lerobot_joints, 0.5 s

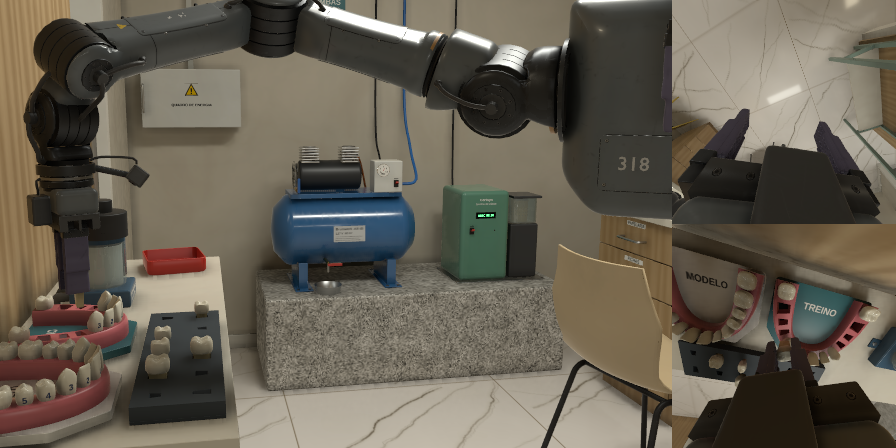R joints -22 112 -5 71 -71 28 109, 355 -719 107, -1 0 -100, -51 -86 0, 21. L joints 158 13 -114 118 -48 55 -158, 321 12 320, 0 0 -100, 0 -100 0, 94. Torso joints 546. Base. Camera 1015 -56 333, -90 -40 -17, -41 91 0
{"right_j1.pos": -21.8, "right_j2.pos": 112.1, "right_j3.pos": -4.5, "right_j4.pos": 70.8, "right_j5.pos": -70.6, "right_j6.pos": 28.2, "right_j7.pos": 109.4, "right_grip.pos": 22, "left_j1.pos": 157.9, "left_j2.pos": 13.1, "left_j3.pos": -114.1, "left_j4.pos": 117.5, "left_j5.pos": -48.2, "left_j6.pos": 54.9, "left_j7.pos": -158.4, "left_grip.pos": 100, "t1.pos": 546.5, "forward.pos": 0.0, "left.pos": 0.0, "turn_left.pos": 0.0}

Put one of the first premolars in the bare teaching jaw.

{"right_j1.pos": -26.6, "right_j2.pos": 109.1, "right_j3.pos": -2.7, "right_j4.pos": 70.9, "right_j5.pos": -66.1, "right_j6.pos": 26.0, "right_j7.pos": 111.0, "right_grip.pos": 12, "left_j1.pos": 157.9, "left_j2.pos": 13.1, "left_j3.pos": -114.0, "left_j4.pos": 117.5, "left_j5.pos": -48.2, "left_j6.pos": 54.9, "left_j7.pos": -158.4, "left_grip.pos": 100, "t1.pos": 546.5, "forward.pos": 0.1, "left.pos": 0.0, "turn_left.pos": 0.0}
